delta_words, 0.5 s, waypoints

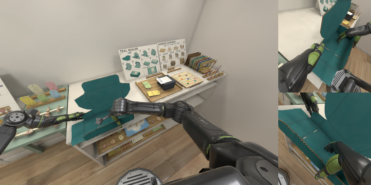R -147 539 310, 8 99 -9, -65 12 75, 90, tips 15 -6 125, 22 99 125, 4 98 126, -13 100 121, -28 99 105. L -364 508 237, 64 68 -36, -22 -28 -93, 31, tips 55 -104 74, 27 -146 91, 4 -154 102, -17 -141 103, -40 -122 86. Base. Camera 1403, 0 68 73, 100 0 0

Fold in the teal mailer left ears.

R right 2 down 12 near 1 tipnear 2 tipright 2 open 1t500503500i500500500m501509500r500500500l500501500 L left 1 down 1 tipaway 0 close 1t501500499i500502505m500500500r499496495l500500499 B500500500
